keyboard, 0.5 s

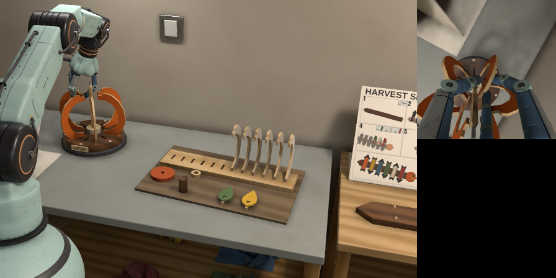R -423 651 1591, -32 94 7, 24 1 97, 25, tips 0 -19 146, 16 10 147, -21 12 148. Base. Camera 831, 1 45 89, 100 -3 0

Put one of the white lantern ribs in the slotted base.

> d8 r42 w1 e1 l1 x3 middle 1 -2 0
